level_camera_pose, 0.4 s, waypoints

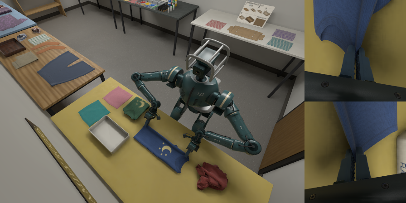R -72 1099 612, -41 79 -46, -52 -62 -59, 5. L 236 1099 355, -41 79 -46, 50 62 61, 5. Base. Camera 1125, -1 78 62, 100 2 0
R482775403459579454448438441005 L559775339459579454550562561005 B500500500

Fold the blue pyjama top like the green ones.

R482775403458577453449437442007 L560775340458577452549564559006
